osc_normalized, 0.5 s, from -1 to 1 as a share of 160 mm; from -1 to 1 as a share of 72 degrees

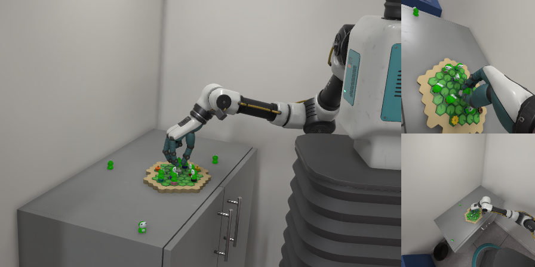R 442 -365 52, 0 1 -100, 93 36 0, 8, tips 15 34 124, 24 56 126, 6 60 125, -11 43 56, -22 42 51. Base. Camera 390 1076 607, 0 -95 -31, -100 -2 7

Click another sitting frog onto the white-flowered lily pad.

[-0.015, 0.017, -0.031, -0.009, 0.000, 0.000, 1.00, 0.000, 0.000, 0.000, 0.000, 0.000, 0.000, 0.000, 0.000, 0.000, 0.000, 0.000, 0.000, 0.000, 0.000, 0.000, 0.000, 0.000, 0.000]
